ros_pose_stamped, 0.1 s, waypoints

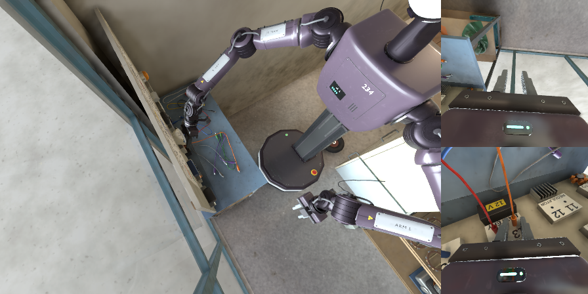R 684 -281 110, 49 34 -80, 0 92 39, 24. L 406 270 165, 30 0 -96, 0 100 0, 30. Base. Camera 677 137 1125, -12 -29 -95, -87 50 -4
right_pose: {position: {x: 0.6841, y: -0.2808, z: 0.1098}, orientation: {x: 0.049, y: 0.947, z: 0.193, w: 0.251}}
right_gripper: {position: 0.0241}
left_pose: {position: {x: 0.4064, y: 0.2696, z: 0.1654}, orientation: {x: 0.000, y: 0.989, z: 0.000, w: 0.149}}
left_gripper: {position: 0.0298}
base: {forward: 0.0000, left: 0.0000, turn_left: 0.000}

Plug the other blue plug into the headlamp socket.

right_pose: {position: {x: 0.6726, y: -0.2854, z: 0.1196}, orientation: {x: 0.051, y: 0.948, z: 0.193, w: 0.248}}
left_pose: {position: {x: 0.4068, y: 0.2696, z: 0.1654}, orientation: {x: -0.001, y: 0.989, z: -0.003, w: 0.149}}
base: {forward: 0.0004, left: 0.0000, turn_left: 0.001}
